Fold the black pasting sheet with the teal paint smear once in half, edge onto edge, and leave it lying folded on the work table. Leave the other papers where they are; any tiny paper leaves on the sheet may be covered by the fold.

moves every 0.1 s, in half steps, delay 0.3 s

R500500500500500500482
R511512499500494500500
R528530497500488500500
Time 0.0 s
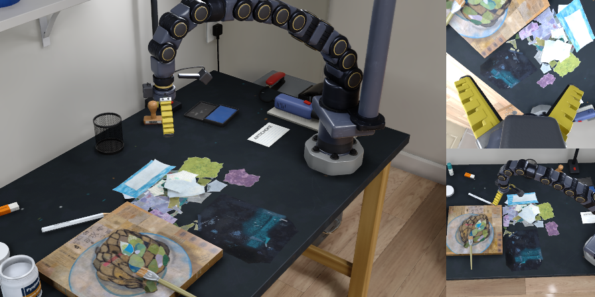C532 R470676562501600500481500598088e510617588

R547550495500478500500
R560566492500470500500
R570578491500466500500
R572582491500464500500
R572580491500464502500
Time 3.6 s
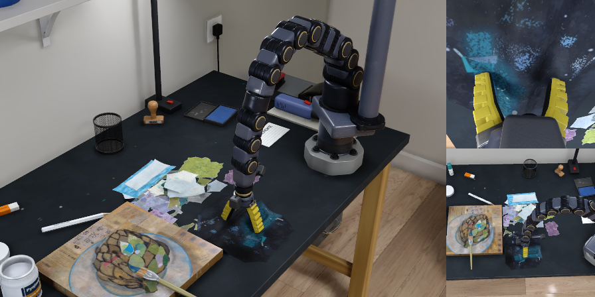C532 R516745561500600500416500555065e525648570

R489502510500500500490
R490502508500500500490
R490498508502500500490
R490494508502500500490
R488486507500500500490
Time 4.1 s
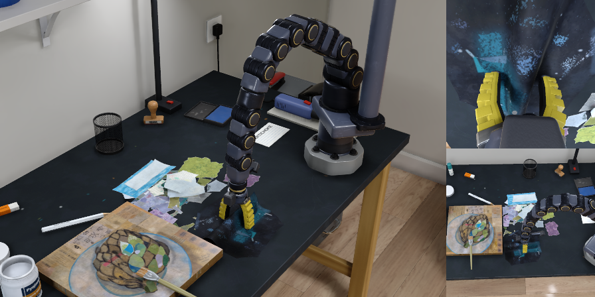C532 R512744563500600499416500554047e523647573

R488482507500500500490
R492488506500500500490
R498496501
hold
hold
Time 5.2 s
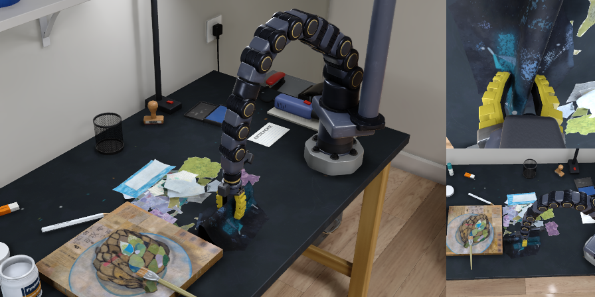C532 R509739565500600500416500554026e521642576

R519470521
R526466511500500500490
R534458496499500498500
R541456483496500493490
R547464468488500481491
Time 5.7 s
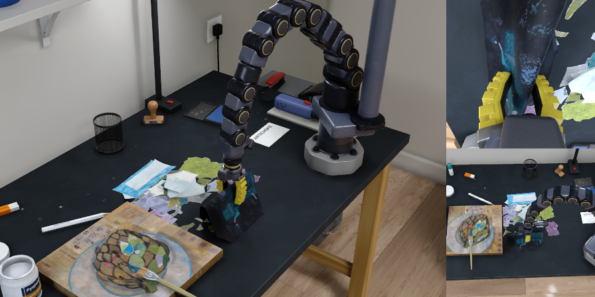C532 R510731570500600500416500554026e523635581

R550474457482500473495
R548494454481500469500
R542508457481500470500
R525508475488500481500
R508502492496500493500
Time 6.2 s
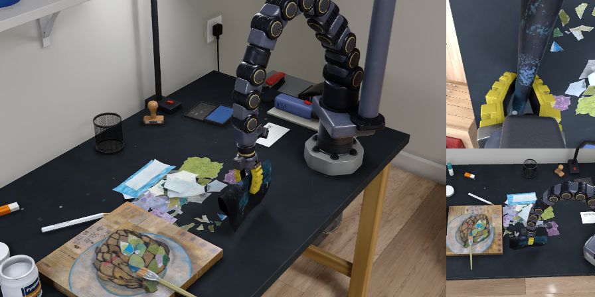C532 R521721564512599492417514554003e526627585

hold
hold
hold
hold
hold
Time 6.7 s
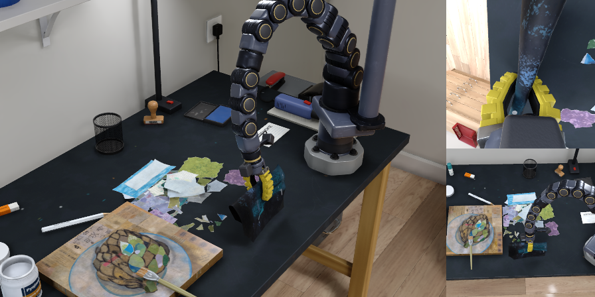C532 R527722558526595483420531552003e521631587

hold
hold
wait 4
R505512495491500487500
R509526490484500473500
R506534493479500468500
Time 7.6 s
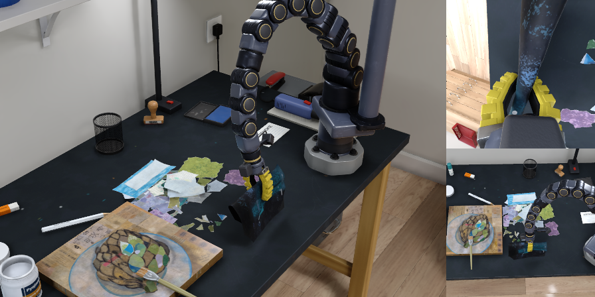C532 R527722558526595483420531552003e521631587

R502536499479500468500
R500540502479500468500
R494544507481500469500
R489546510482500473500
R487546511483500477500
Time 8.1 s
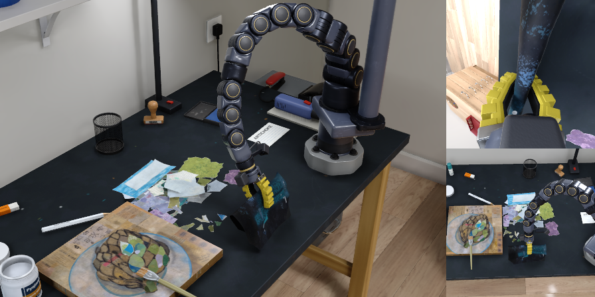C532 R528729557545584471429554546003e512644594

R488538507487500485500e484554488
R491528504492500490512e481534487
R493514504499500498500
R493502504505500505525
R490494506509500513500
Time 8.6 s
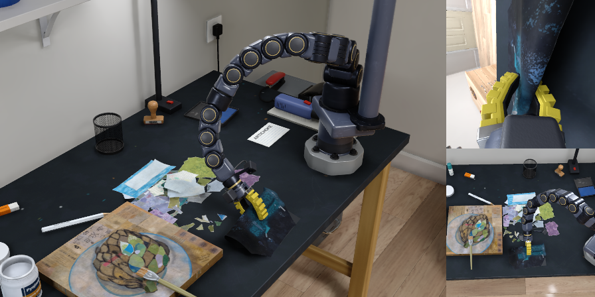C532 R525740559563566459444575536003e508663596

R485494509514500520517
R490494508517500525500
R485498509518502529513
R490498508519500531500
R488498507520500534500
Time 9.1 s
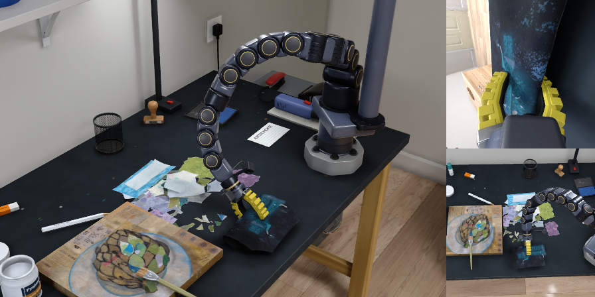C532 R524740560559571462441570539040e506661596

R498496501521500532500
R500494498521500532500
R503492497521500532500
R503492497521500532492
R510492494521500530500
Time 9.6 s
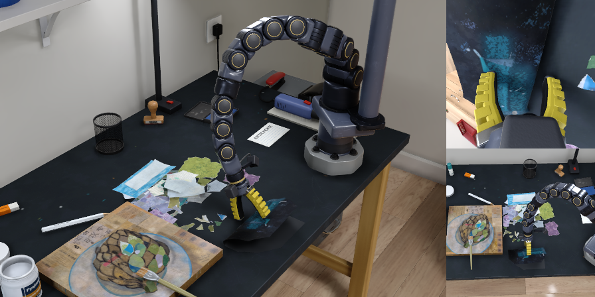C532 R522740561536590476424543549058e510650591

R515492491519500530480
R515496487514500526500
R517502488510500517500
R515514491506500510500
R507522496
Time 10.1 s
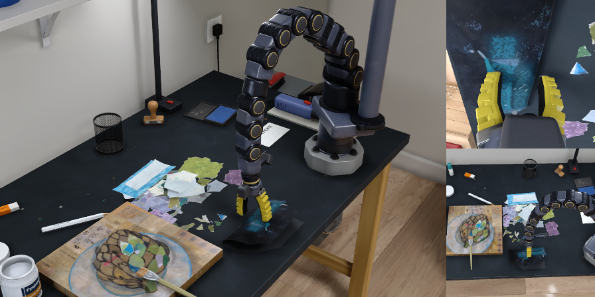C532 R523738560509599495416510554041e526641574

R502526499
R502524499
R502522499
R502518500
hold
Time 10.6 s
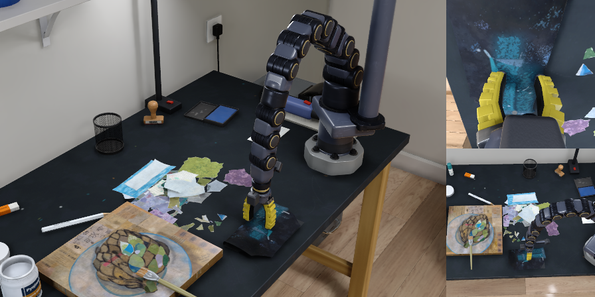C532 R526742558499600500416500554040e535644567

R500510500
hold
R500508502500500498494
hold
R500506502500500500510
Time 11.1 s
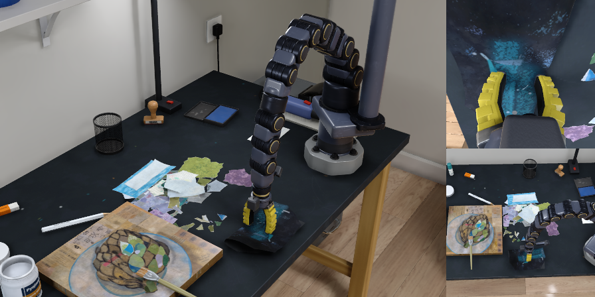C532 R526744558500600500416500554041e534646566

R497490503500500500503
R490468506
R476444506
R464434503500500500488
R453440480
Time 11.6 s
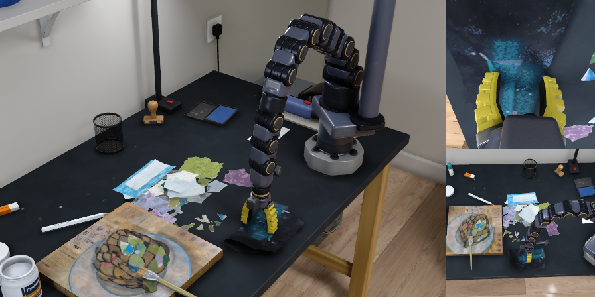C532 R526744559500600500416500554050e534646566

R447456454
R454482437
R467506432
R490536442
R509556457
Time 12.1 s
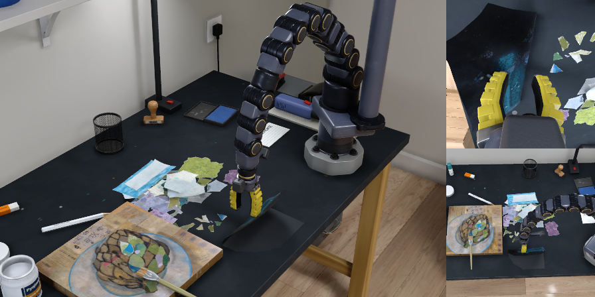C532 R516729555500600500416500554034e531635570

R517560471
R516552483
R510540492
R502528499
hold
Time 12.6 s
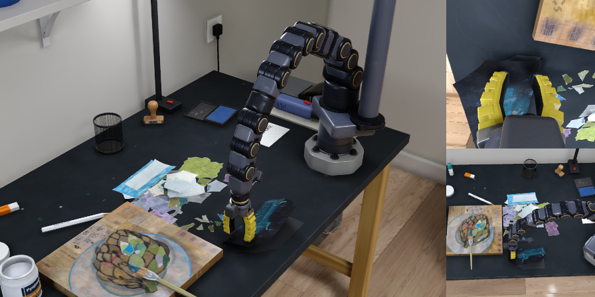C532 R514739541500600500416500554034e530647561

R500502502
R495488505
R491468510
R493444521500500500503
R500432535
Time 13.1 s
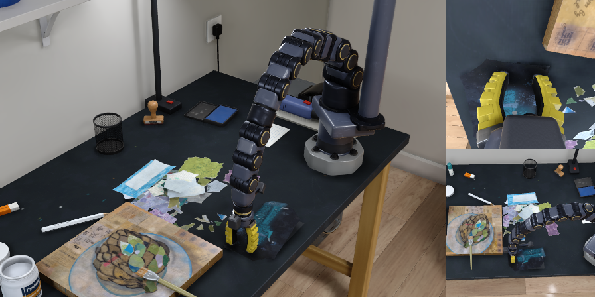C532 R515744540500600500416500554034e530652560

R516442562500500500494
R529458581
R542478589
R551494585502500500500
R556506580
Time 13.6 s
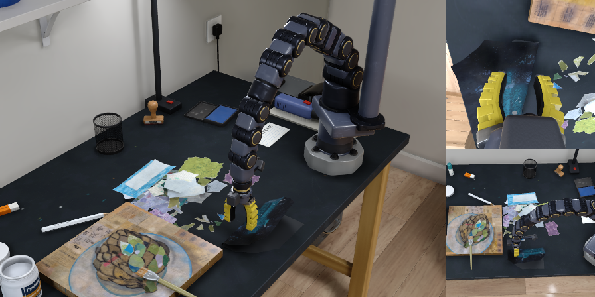C532 R515731549500600499416500555038e531638566

R560516575
R555536553
R544552531
R526540513
hold
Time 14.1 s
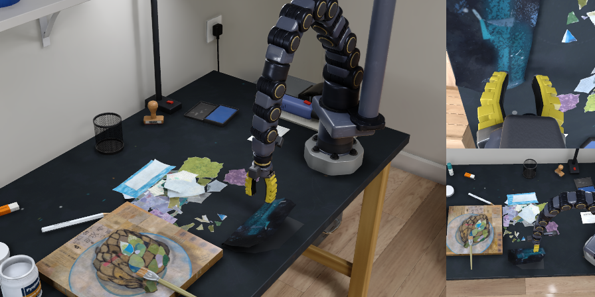C532 R528730571500600500416500555034e536632577

hold
hold
hold
hold
hold
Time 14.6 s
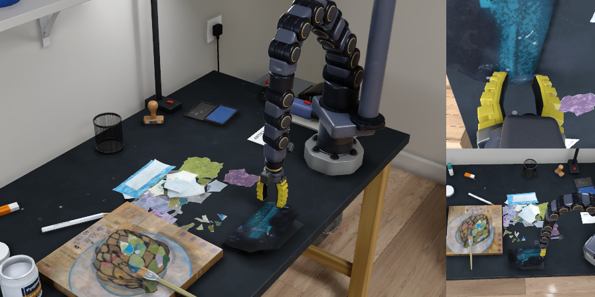C532 R535737575500600500416500554034e536638576

hold
hold
R505522497
R508540494
R506540493
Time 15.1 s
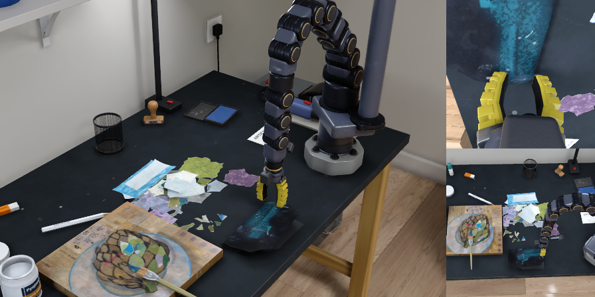C532 R535737575500600500416500554034e536638576

R501530496500500500497
R500518500
R501510502500500500505
hold
hold
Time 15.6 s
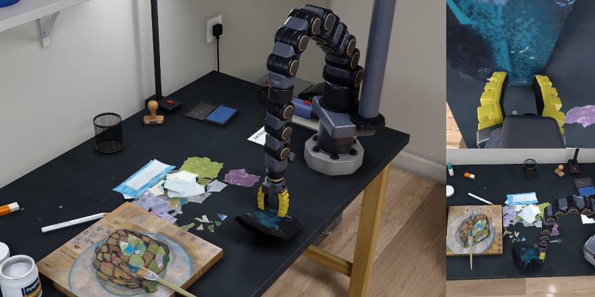C532 R536744573500600500416500554034e535645573

hold
hold
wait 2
R499502504500500498510
R497494503
R498484501
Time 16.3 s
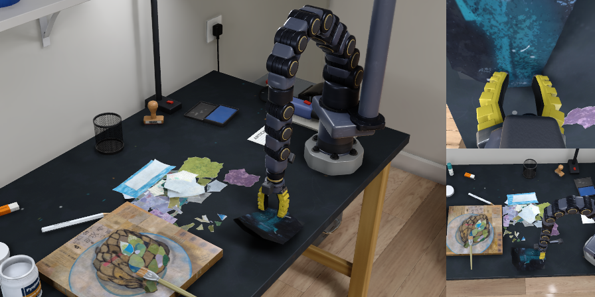C532 R536744573499600500416500554034e535645573

R500474502
R498456501
R495438503500500502517
R493424504
R492420506500500500524
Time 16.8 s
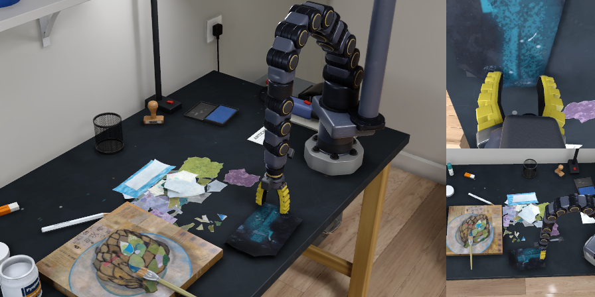C532 R535740574500600500416500554046e535642574

R490434506
R490454506
R493478502
hold
hold
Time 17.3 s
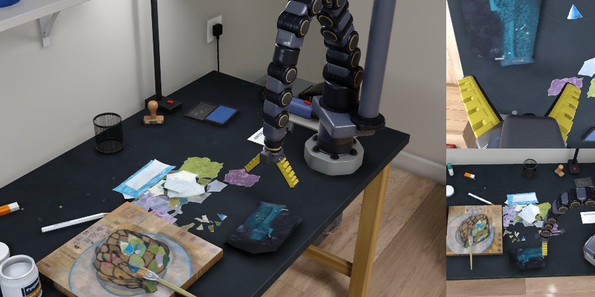C532 R533722576500600499416500554086e541625582

hold
hold
hold
R491526485500498500460
R482550471500496500460
R480562464500496498460
